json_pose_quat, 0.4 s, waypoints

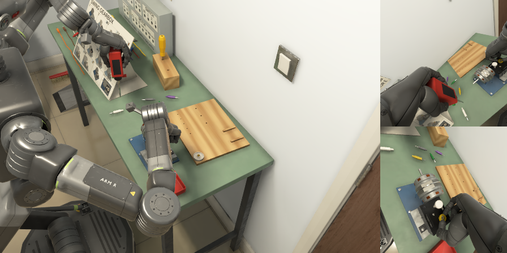R 400 -138 80, -23 -9 -97, 84 49 -24, 6, tips 18 31 107, 18 61 108, 6 44 65, -10 42 58, -22 41 52. L 365 113 286, 0 0 -100, -98 17 0, 35, tips 4 -20 123, 22 -69 125, 5 -71 126, -13 -71 122, -27 -67 109. Base. Camera 77 -841 992, 37 59 -72, 86 -51 3
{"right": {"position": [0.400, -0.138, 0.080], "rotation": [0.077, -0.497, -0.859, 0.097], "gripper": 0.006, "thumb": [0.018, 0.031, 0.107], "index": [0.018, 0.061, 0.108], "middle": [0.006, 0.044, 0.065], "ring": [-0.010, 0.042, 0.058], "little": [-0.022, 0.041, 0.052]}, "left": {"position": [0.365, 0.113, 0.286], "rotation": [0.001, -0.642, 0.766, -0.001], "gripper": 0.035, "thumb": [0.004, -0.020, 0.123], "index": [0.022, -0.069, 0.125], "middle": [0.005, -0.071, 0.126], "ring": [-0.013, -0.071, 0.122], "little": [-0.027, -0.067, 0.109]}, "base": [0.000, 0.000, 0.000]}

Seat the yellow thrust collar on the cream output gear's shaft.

{"right": {"position": [0.400, -0.137, 0.078], "rotation": [0.038, -0.499, -0.865, 0.030], "gripper": 0.000, "thumb": [0.018, 0.034, 0.105], "index": [0.018, 0.057, 0.106], "little": [-0.021, 0.041, 0.053]}, "left": {"position": [0.365, 0.113, 0.287], "rotation": [0.002, -0.642, 0.766, -0.001], "gripper": 0.020, "thumb": [0.013, -0.058, 0.110], "index": [0.020, -0.048, 0.118], "middle": [0.006, -0.060, 0.122], "ring": [-0.012, -0.066, 0.121]}}
